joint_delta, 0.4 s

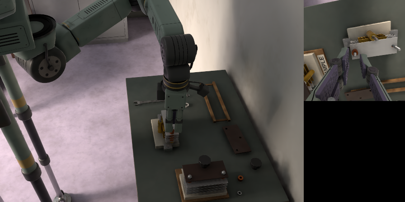R joints -21 106 80 120 71 90 -76, 530 -270 877, 0 0 -100, 41 91 0, 21. Torso joints 583. Base. Camera 259 -808 1528, 26 68 -69, 93 -36 -1

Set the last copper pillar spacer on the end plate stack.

R630519530300499532568504 B500500500
